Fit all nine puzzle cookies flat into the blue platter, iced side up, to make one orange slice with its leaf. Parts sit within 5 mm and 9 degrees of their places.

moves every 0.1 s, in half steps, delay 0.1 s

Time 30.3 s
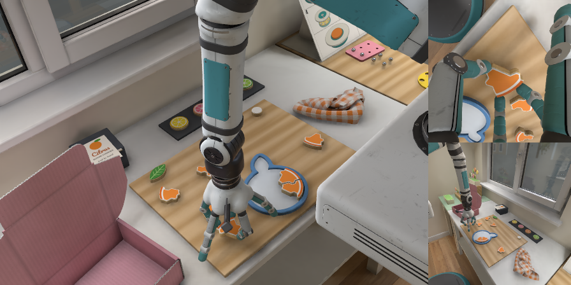C541 R491712428500600500432500573052t500467646i600468640m520528646r480528646l406470643e510549419

R536494526500410500500
R538494524500408500500
R535494524500408500500
R535496524500410500500
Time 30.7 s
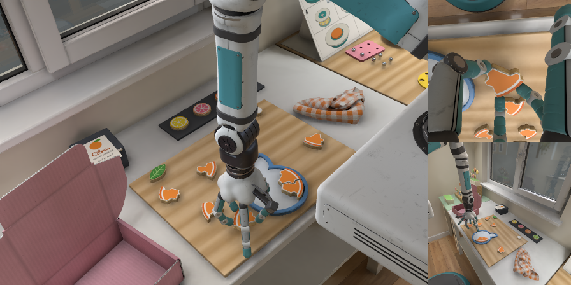C541 R498711433500600500401500513052t500467646i600468640m520528646r480528646l410471645e514548425

R536498526500410500500
R536498526500410500500
R536496526500410500500
R536496526500412500500
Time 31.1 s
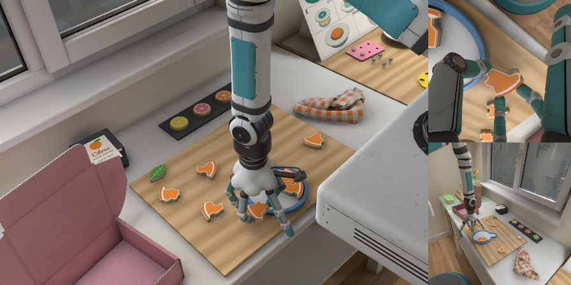C541 R506711439500600500414500448052t500467646i600468640m520528646r480528646l410471645e518547430

R535498524499412501500r503494498
R533500526499412501500
R535500527497412500500
R536500526499412499500
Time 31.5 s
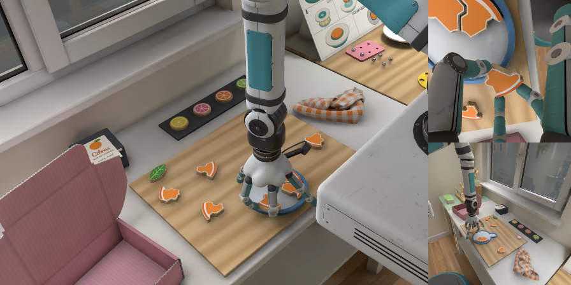C541 R513711444500600501465501406052t500467646i600468640m520528646r480528646l410471645e523547436

R535500524499416499500
R530502523499422501500
R523504519499440501500
R516506512500460500500
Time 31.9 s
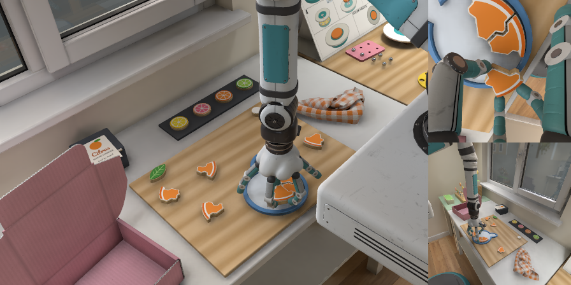C541 R520712449500600500525500403052t500467646i600468640m520528646r480528646l410471645e528548441

R509506505500480500500
R504502501500494500500
hold
R501498501500500500500
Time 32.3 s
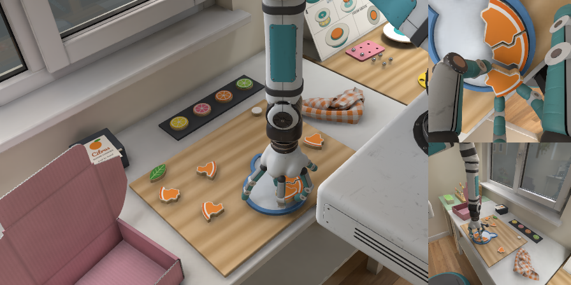C541 R521713450500600500538500407052t500467646i600468640m520528646r480528646l410471645e528549443

hold
R501500499t500505498m498495498r503495498
R499504499500502500500t500504499m498496499r502496498
R499510499m499497499
R500514500t500504499i501500499r501497499l498499499
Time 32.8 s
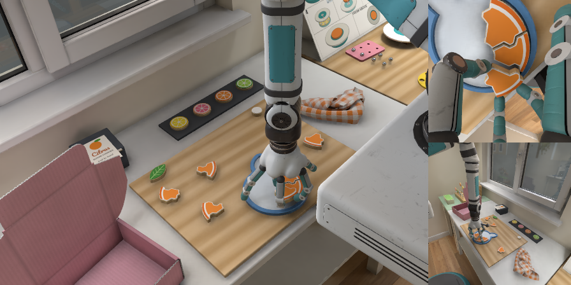C541 R521714450500600500537500407052t500466646i600468640m520528646r480527646l410471645e527550443

R503514500i502499498m499498499r501498499l496499498
R503512500t500503499i503499498l495498498
R503508500i505498496l495498497
Rl496499498
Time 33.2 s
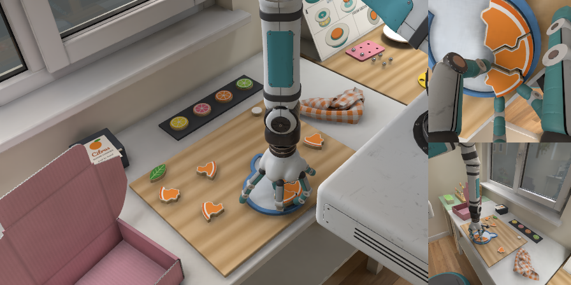C541 R521717451500600499537499407053t500466646i600468640m521528646r480528646l405469643e527553444

Ri504499497m499498500l497499498
Ri504499497r501498500
Rl498499499
Ri504499497
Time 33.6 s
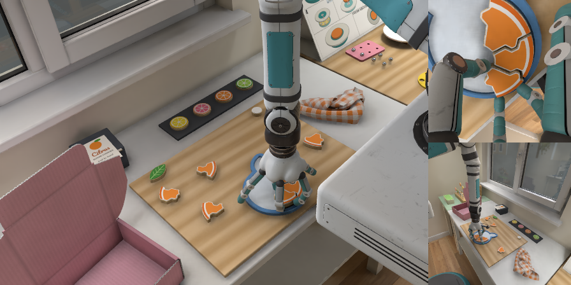C541 R521717451500600499537499407053t500466646i601467639m521528647r479528646l403468641e527553444

R503500497500500500500t500502499i503499498m499499499r501498499
Rt500501500i501500500m500499500r500499500l501500500
R504502498500498500500t500499500i499500501m501500500r500501500
Rm501501500r499501500
Rt500499500
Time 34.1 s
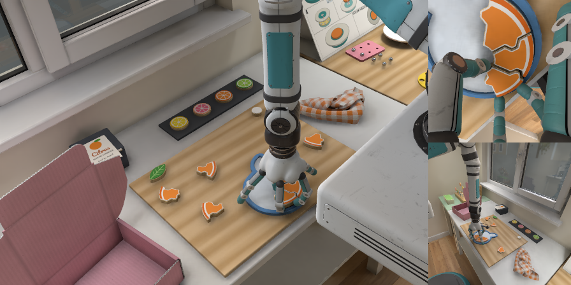C541 R521717450500600499538499407054t500465647i601467639m521529647r479528646l403468641e527553444

Rt500499500m501501500r499501500
R503498500501500501500t500497500m502503500r498503500
R503494500t500492500i506498495m504506500r496506500l493498495
R504488498t500490500i508498494m506508500r494509500l490497493
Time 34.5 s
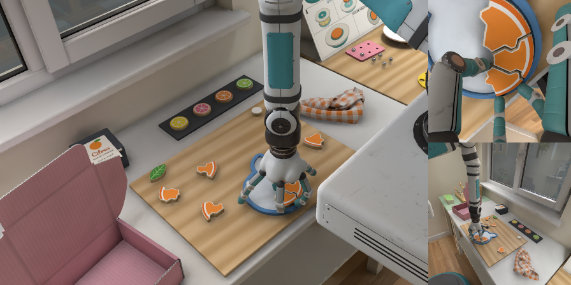C541 R521717451500600499538499408059t500463647i601467639m523531647r478530646l403468641e527553444

R503480497t500491500i510497492m505507500l490497493
R500476497i507498493l492498494
R490478502500508500500i505498495l494498495
R476486505500520500500l495498496
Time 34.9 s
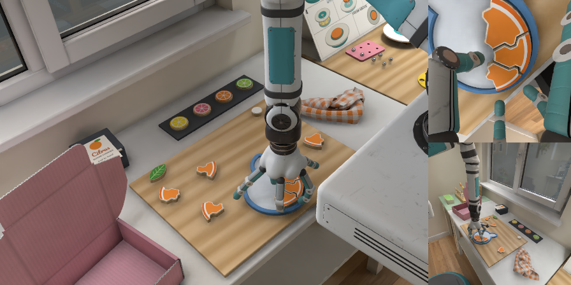C541 R520713450500600500537500407078t500453647i610465632m528538647r472538646l392465633e528549442

R448490509497538500500i502499498
R425492512497556500500
R397492516496576502500
R379494518497590503500i504499496
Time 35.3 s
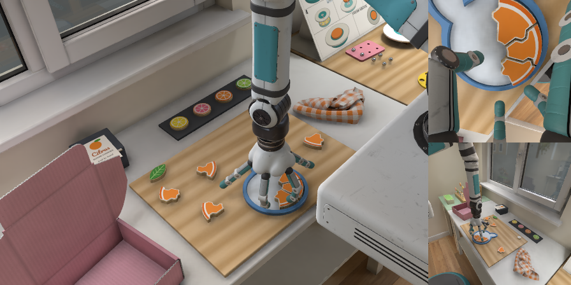C541 R509711453501600501508500400079t500453647i609465633m528538647r472538646l387463629e522549437

R386496519499588501500
R394498519500586500500
R393496520501586501500
R393498520501588501500
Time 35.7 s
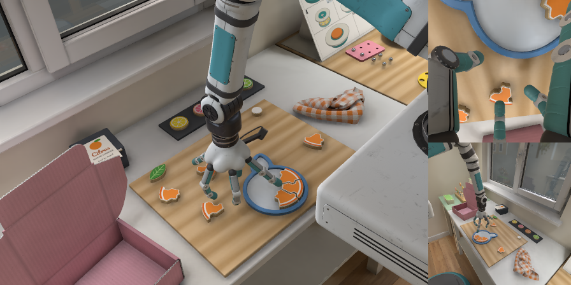C541 R484711457501600500445500417079t500453647i609465632m528538647r472538646l388463629e514555432

R393500520500590500500
R396502520499588501500
R406504518500580503500
R421506514501568501500
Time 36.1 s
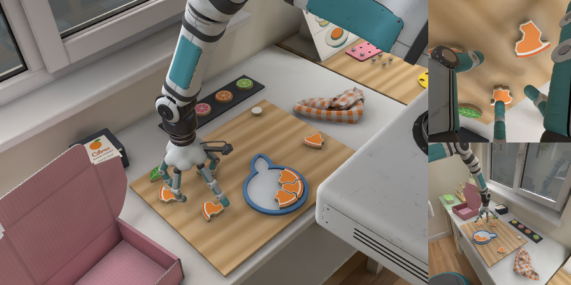C541 R460712461500600500405500468079t500453647i609465632m528538647r472538646l388463629e508566430

R447506510501548501500
R469506507500530500500
R487504502
hold
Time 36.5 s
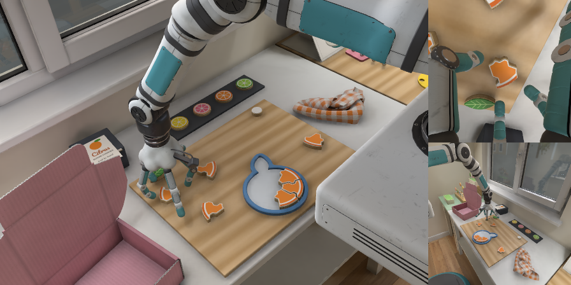C541 R449713463501600500400501500079t500453647i609465633m528538647r472539646l388463629e505573429

R501496501500500503500
hold
hold
R503510500t500502500m499498500r501498500
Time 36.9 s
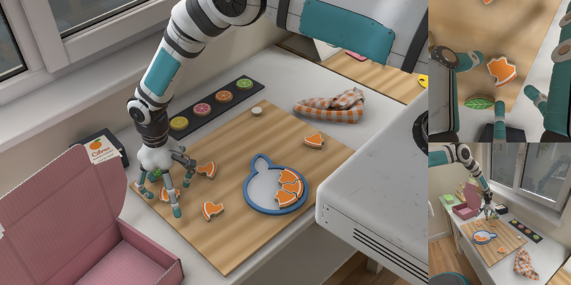C541 R449713463500600500400500500079t500453647i609465633m528538647r472539646l388463629e505573429

R503522500t500506500m496496500r503496500
R504528501t500509500m494493500r505493500
R504524501t500511500m493491500r506491500
R503514500m494491500r507491500
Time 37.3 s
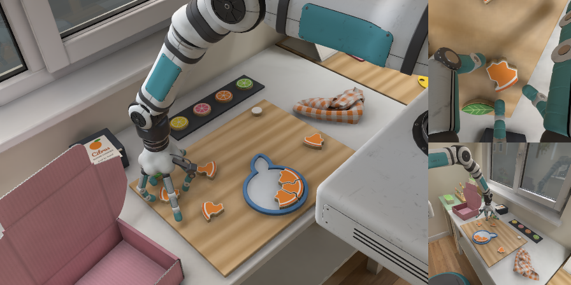C541 R449718463500600500400500500067t500459647i609465633m524534647r475534646l388463629e505577429

Rt500504499i503499497m498497499r502498499
R501500499t500501500m500499500r500499500
R503498500m500499500r501498500
Rt500502500r501499500
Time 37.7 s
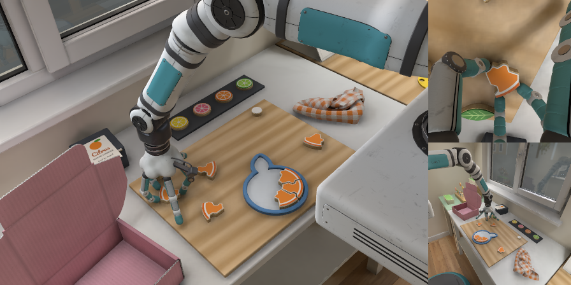C541 R449720463500600500400500500055t500465646i609465633m521529646r479529646l388463629e505578429

Rt500505498i502499498m497496499r503496499l501501501
R503492500t500509497i498500501m495494498r504495498l505502504
R503484500i495501504m495494497r504494498l507503506
R503474500t500508497i494502505m495493497r504494497l506502505
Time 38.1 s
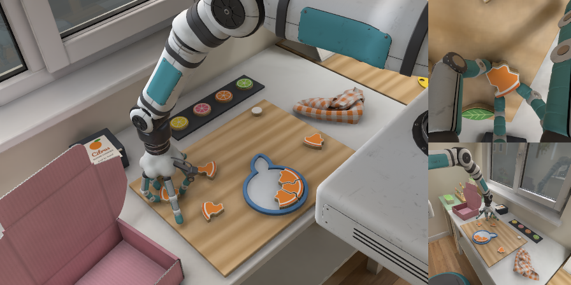C541 R449718463500600500400500500051t500467646i605466636m520528647r480528646l392465633e505577429

R506468500i496502503l506502505
R516470501500508500500i498501502r504494498l506502505
R531476505500520500500i498501501l506502504
R560484507500538500500i497501502l506502504
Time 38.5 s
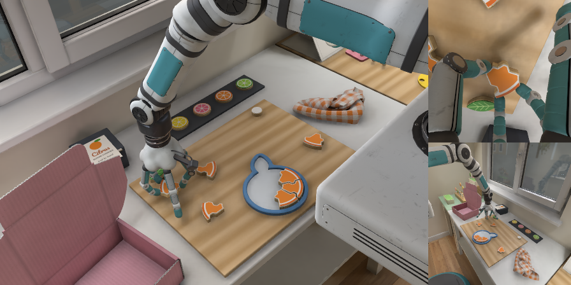C541 R452713464500600500400500507051t500467646i601467639m520527646r480527646l398467639e507570430

R587488510500556500500
R611490514500574500500i496501502l506502503
R625490516500584500500
R631492516499588499500l505502503
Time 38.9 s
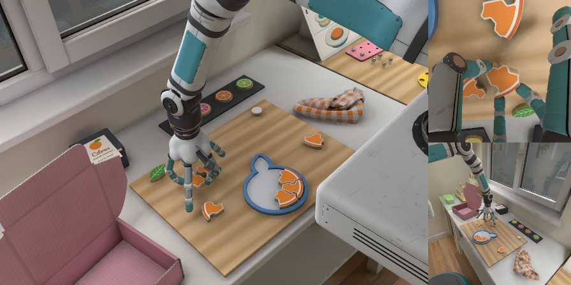C541 R474711467499600500417500555051t500467646i596469642m520527646r480527646l406469643e514559435

R628496516499590499500i496501502l505502502
R628498516500592500500
R626498515501592499500i495502502m496493498
R616500513500584497500
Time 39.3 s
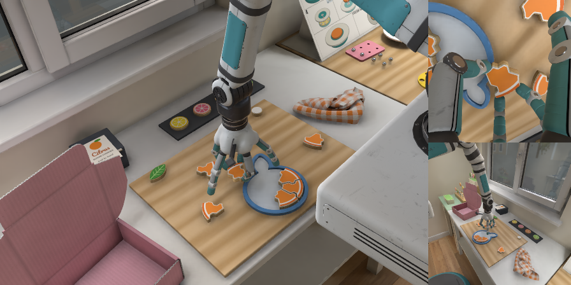C541 R502711470499600500471500596051t500467646i592470644m519527646r480527646l411471645e526552443

R599504511499574499500i497501501
R570508508500554500500
R543512504501532499500
R520508502501514499500
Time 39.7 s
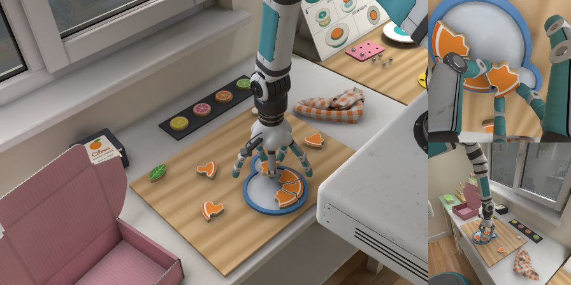C541 R518712472500600500513500599051t500467646i590471645m520527647r480527646l411471645e534552449

hold
hold
R501498499
hold
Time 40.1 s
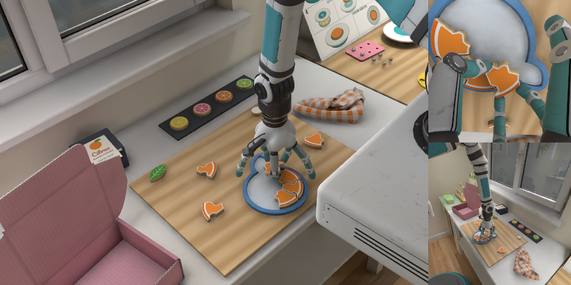C541 R518713472500600500514500599051t500467646i590471645m520527647r480527646l411471645e534552449

R501502499500502500500t500506499m497495498r503496499
R501506499t500505499m498495498r502496499
R503512500500502500500t500504499i501500500m498496498r502497499l499499500
R503514500i503499499l497499499
R500514500i504499498m498497499l496498498
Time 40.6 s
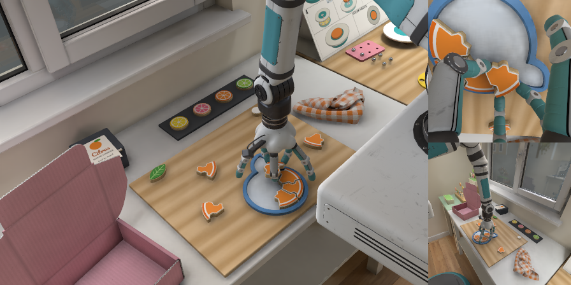C541 R519715472500600500516500599051t500466647i590471644m520527646r480527646l410471644e534554450

R500510500t500504499i504499498l496498498
R501506499i504499498m499497499r501498499l496498498
Ri504499498l496499498
Ri503499498l497499498
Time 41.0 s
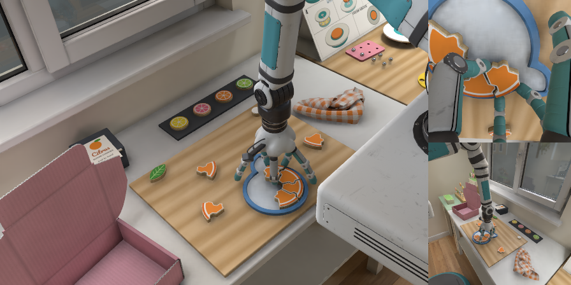C541 R518717472500600500516500599052t500466647i595469642m520527646r480527646l405469642e533556451

hold
R503498500t500503499m499498500
Rt500501500i500500501m500499500r500499500l500500501
R506498500499502501500t500499500i499500501m500501500r500501500l501500501
hold
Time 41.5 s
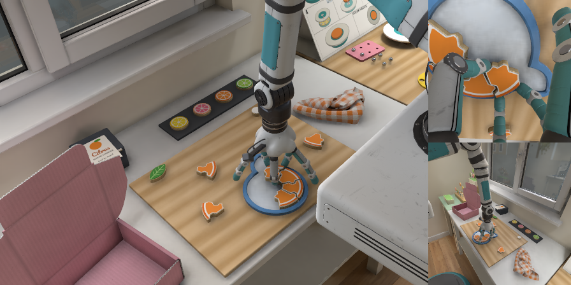C541 R519717472500600500516500599053t500465647i598468641m521528647r480527646l402468641e534556451

R503500500500502500500t500499500m501501500r499501500
Rt500499500r499501500
R501498499t500497500m502502500r498503500
R503494500t500493500i506498496m504506500r496505500l495499496
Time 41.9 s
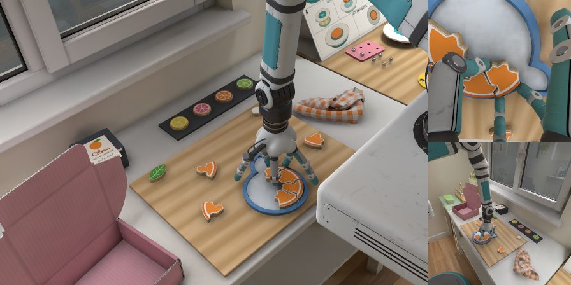C541 R519717472500600500517500599055t500464647i596469642m521529647r479529646l404468642e534556451

R503490500t500491499i511496492m506508500r494508500l489497492
R503480500t500491499i512496491m506508500r494508500l487496491
R500474500i511497492
R490476502500510500500t500497500i507498494m502503500l493498494
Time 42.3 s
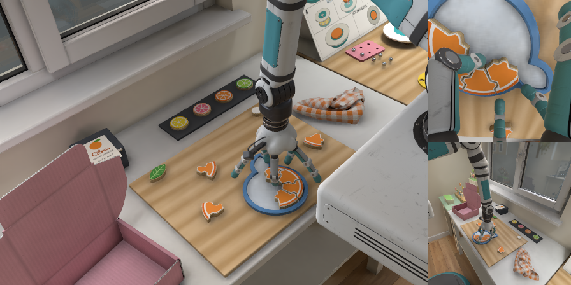C541 R519714472500600500517500599075t500454646i606465635m527536647r473537646l393465634e534553450

R477482504500522500500i505499496
R455488510500544500500i502499498l497499497
R433492516500564500500
R418494517500578500500l496499496
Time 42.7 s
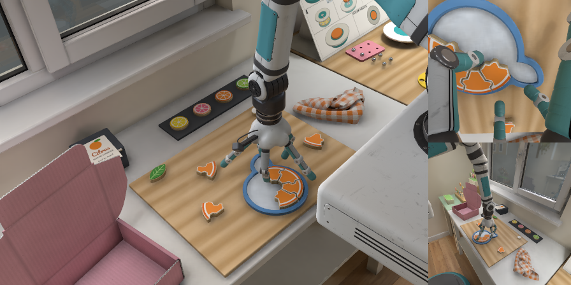C541 R513711474500600500535500594079t500452646i612464630m528538647r472539646l391465633e532552448

R411496518500586500500i501500499l496499496
R409498518500590500500
R409500518501590501500l498499498
R414502518501588501500l498499498
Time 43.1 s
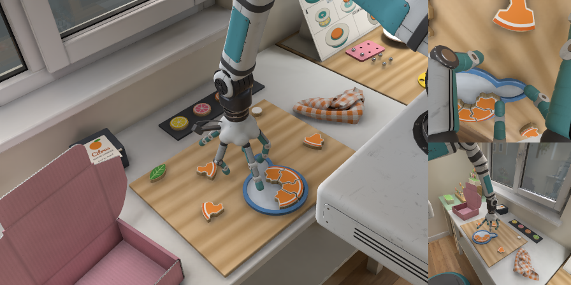C541 R492711478501600500587500549079t500452646i613464629m528538647r472539646l390464632e522559443

R421504517500582500500
R438508513500564500500l496499496
R459510508500542503500
R482508505500524503500
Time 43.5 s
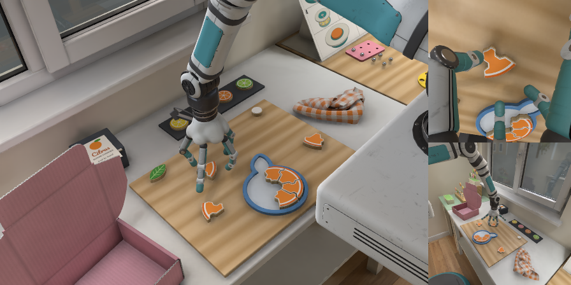C541 R476713481501600499600499497079t500452646i613464629m528538647r472539646l390464632e517566442

hold
hold
R501498501m499500500l497499497
R501510501t500504500m497497500r502497500
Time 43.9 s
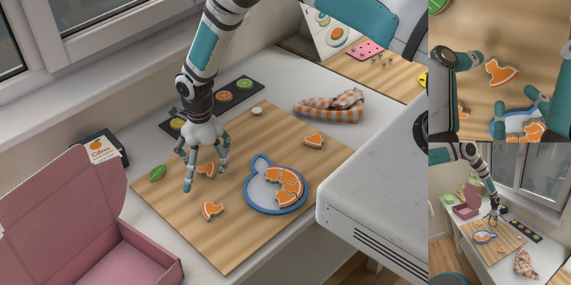C541 R474714482500600499600500490079t500452646i613464629m528538647r472539646l390464632e517567442

R501520501t500507500m495494500r504494500
R503524500t500510500m494491500r506492500
R503522500t500511500m493491500r507491500
R500514500t500502500m499498500r501499500l498499498
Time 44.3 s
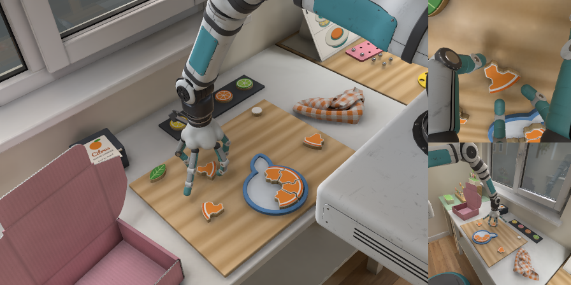C541 R474718482500600499600500490064t500460647i613464629m523532647r476533647l389464631e516572443

R501506499t500505499i497501503m497496499r503496499l499500499
Rt500502500i500499500m499498500r501498500l498499498
Rt500504500m498497500r503496500
R503498500t500499500m501500500
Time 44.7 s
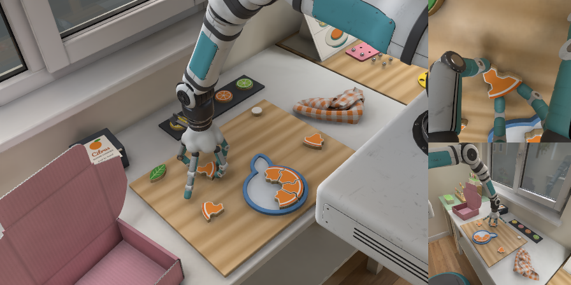C541 R474720482500600500600500490054t500465647i613463629m520528647r479529646l389464631e516572443

Rt500502499i499500500m498498499r501499499
R503492500t500506498i497501503m497495498r502497498l501501501
R503486500t500509497i494502505m495494498r503495498l505502504
R503474500i494502505m496494498l507502506
R503468500500498500500t500508497i494502505r504494498l507502505
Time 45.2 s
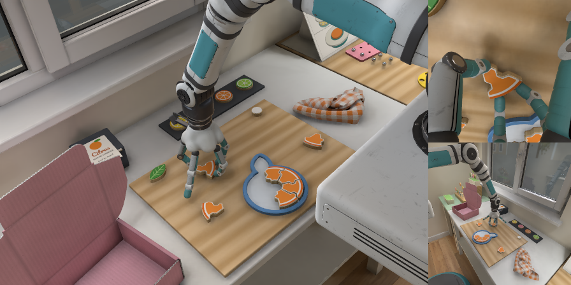C541 R474718482500600500600500490051t500466646i609464632m519527646r480528646l393466635e516570442

R506472497500488500500i494502505m497493497l504501503
R511482494500474500500i494503505l503501502
R517488488500452500500i494503504r503495498
R524490484500430500500i494502504m497494498
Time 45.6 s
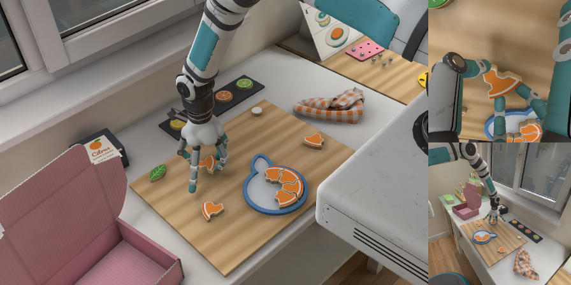C541 R475713481500600500600500505051t500467646i602467638m519527646r481527646l401468641e517565442

R529492478500414500500i494502504
R530492476500404500500i493502504l498499498
R533494474500400500500
R532494475499398501500
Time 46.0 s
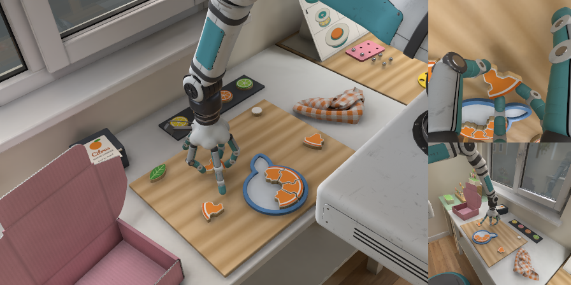C541 R481712476500600500576500565051t500467646i595469643m519527646r481527646l404469642e519560440

R533494476499398501500i497501501
R533494476500400500500
R535496475500400500500i497501501
R533496474500398500500
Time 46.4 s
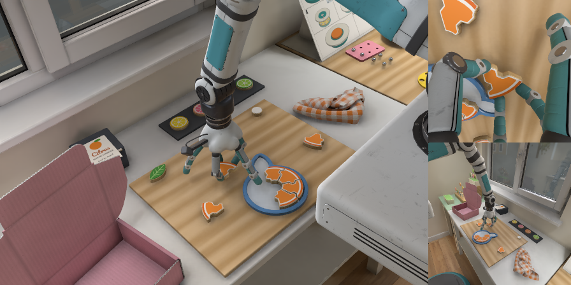C541 R488711471500600500510500599051t500467646i591471644m519527646r481527646l405469643e520556440

R532496475500398500500
R532496475500398500500
R533498476500400500500
R533498476500400500500
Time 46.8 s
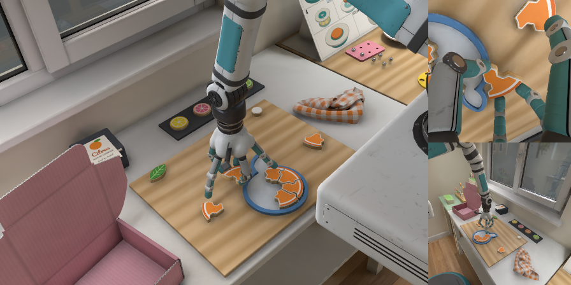C541 R494710465500600500438500579051t500467646i589471645m519527646r481527646l405469643e522553439

R533498474499398499500
R533498474500398500500
R532500475500398500500
R532500475500398500500
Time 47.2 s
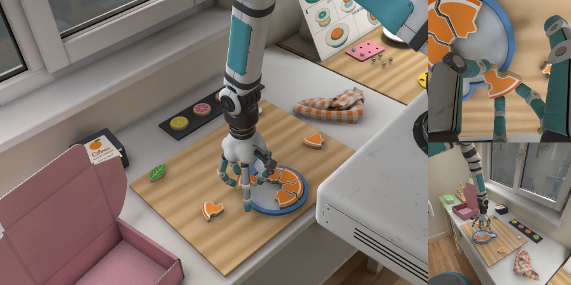C541 R501710460500600500401500515051t500467646i589471645m519527646r481527646l405469643e523550439

R532500475500400500500
R535502475500400500500
R532502475500400500500
R529502478500408500500m498493498r502494498
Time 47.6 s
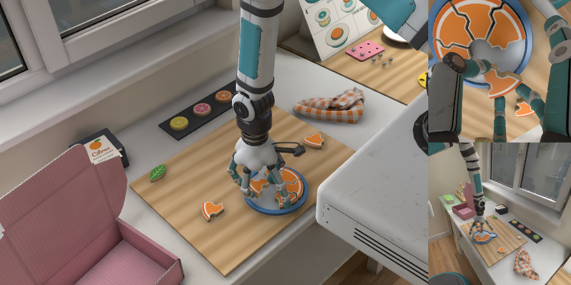C541 R508711454500600500418500443051t500467646i589471645m519527646r481527646l405469643e524549439

R526504481500422500500
R518506487500444500500
R511506491500466500500
R507502496
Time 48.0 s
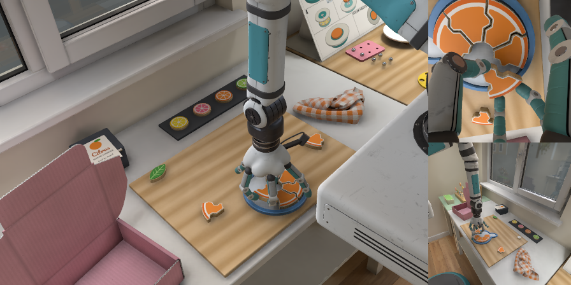C541 R512712451500600500457500410051t500466646i589471645m520526646r480527646l405469643e524549439

R504500498500496500500
hold
hold
R501502499499504501500
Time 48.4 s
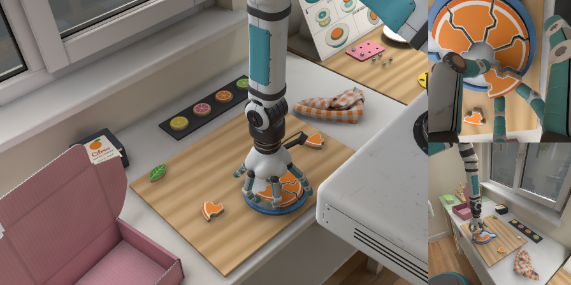C541 R512713451500600500461500408051t500466646i589471645m520526646r480527646l405469643e524549439

R501506499499508501500t500506498m498495499r501496499
R503512500t500505498m499496499
R503514500t500505499i501499500r500497499l494498496
R503514500t500504499i503499499m499496499l493498495
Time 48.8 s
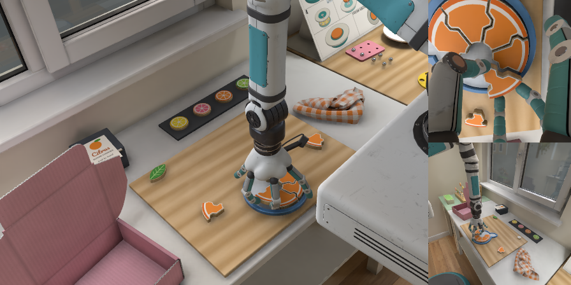C541 R512715450500600500457500410051t500466646i589471645m520527646r480527646l405469643e523552440

R500510500i504499498m499497499l493498495
R501506499i504499498m500497499l494498496
Ri504499497r500498500l494498495
Ri504499498l494498496
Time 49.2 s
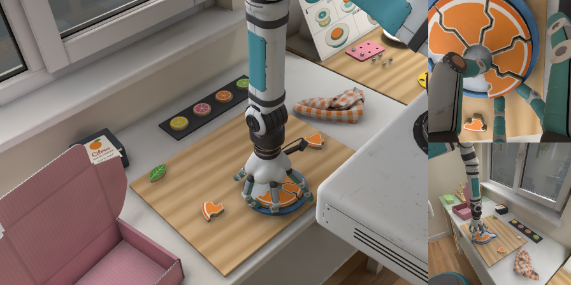C541 R512717450500600500457500410052t500466646i593470643m520527646r480527646l401468641e522554440

Rt500504499i504499498
Rt500503499i502499499m500498499
R504500501500496500500t500501500i499500501m500499500r500499500l499500500
R506500500500492500500t500499500i497501501m500501500r500501500l502501501
